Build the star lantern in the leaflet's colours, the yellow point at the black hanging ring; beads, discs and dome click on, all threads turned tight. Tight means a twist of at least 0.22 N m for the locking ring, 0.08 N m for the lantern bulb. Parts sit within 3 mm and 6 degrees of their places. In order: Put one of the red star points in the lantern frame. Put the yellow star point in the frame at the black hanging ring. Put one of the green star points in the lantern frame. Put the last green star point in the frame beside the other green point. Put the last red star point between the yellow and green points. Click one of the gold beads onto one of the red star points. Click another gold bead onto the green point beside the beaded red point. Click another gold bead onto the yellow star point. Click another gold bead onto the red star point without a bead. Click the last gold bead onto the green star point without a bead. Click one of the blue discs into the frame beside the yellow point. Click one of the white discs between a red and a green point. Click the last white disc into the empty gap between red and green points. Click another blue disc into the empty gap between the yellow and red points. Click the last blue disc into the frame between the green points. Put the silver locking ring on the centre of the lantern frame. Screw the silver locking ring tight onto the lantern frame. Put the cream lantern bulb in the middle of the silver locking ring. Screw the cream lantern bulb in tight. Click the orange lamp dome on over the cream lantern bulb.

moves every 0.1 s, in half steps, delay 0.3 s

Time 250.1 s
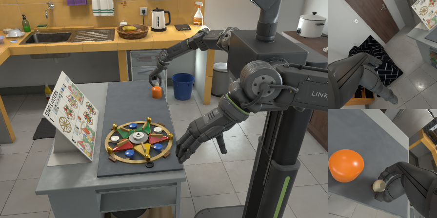C532 R485696645517598498402517508029t512517605i520558606m505558606r492533555l482533550e552612607 L521602370500600500599500511080t513510603i518411604m503410605r489410602l476412586e618570365

Rt501517496i498492498m499491497
Rr500500498l500500498
Rt501515496i499492498r500500498
Rr500500498l501500498
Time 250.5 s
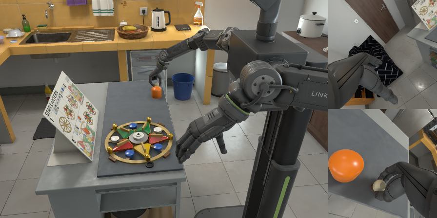C532 R485696645517598498402518508026t513518604i520556605m505557605r492534554l482533548e552612607 L521602370500600500599500511080t513510603i518411604m503410605r489410602l476412586e618570365

hold
Rr500500498l500500498
R503496499
R503480499
R501460496r500501498l500501498
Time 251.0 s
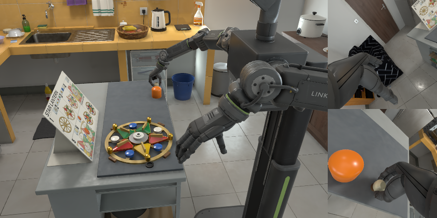C532 R485696645517598498402517508025t513519604i520557606m505557605r492533551l483533546e552612607 L521602370500600500599500511080t513510603i518411604m503410605r489410602l476412586e618570365

R494430484500492500500
R482410462500480500500
R466406425500460500500t501517496i499491497m500491497r499501499l500501499
R451416389500440500500t501519495i499490497m500490496
